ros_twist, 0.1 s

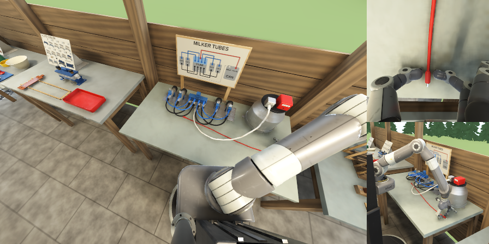R 319 -515 7, 6 -1 -100, 96 -27 6, 23, tips 0 -24 158, 30 123 159, 0 22 160, -30 125 157. Base. Head 2 56. Camera 11 158 863, 56 2 -83, 3 -100 0

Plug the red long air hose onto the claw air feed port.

twist: {linear: {x: -0.001, y: -0.001, z: -0.004}, angular: {x: 0.00, y: 0.00, z: 0.00}}
gripper: {position: 0.023}
thumb: {thumb_x: 0.000, thumb_y: 0.000, thumb_z: 0.000}
index: {index_x: 0.000, index_y: 0.000, index_z: 0.000}
middle: {middle_x: 0.000, middle_y: 0.000, middle_z: 0.000}
ring: {ring_x: 0.000, ring_y: 0.000, ring_z: 0.000}
cmd_vel: {linear: {x: 0.000, y: 0.000}, angular: {z: 0.00}}
head: {pan: 0.00, tilt: 0.00}
